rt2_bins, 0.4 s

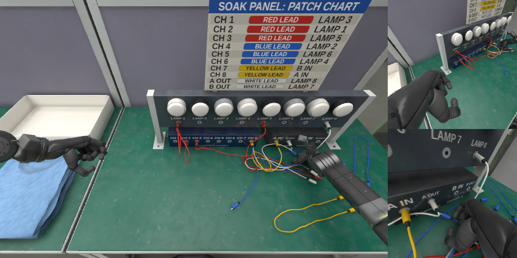R 528 -463 800, 32 25 -91, 61 -79 0, 13, tips 17 28 106, 17 67 108, 6 44 74, -10 40 66, -22 39 59. L 349 278 1027, -20 -46 -86, -95 31 6, 13, tips 18 -27 107, 17 -67 108, 7 -44 74, -10 -40 66, -21 -39 59. Base. Head 0 47. Camera 70 0 1485, 68 0 -73, 0 -100 0

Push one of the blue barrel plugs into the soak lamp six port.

0 125 132 166 128 128 121 221 128 128 128 128 128 128 129 128 128 127 128 128 128 128 128 128 128 128 128 128 128 220 128 128 128 128 128 128 128 128 128 128 128 128 128 128 128 128 128 128 128 128
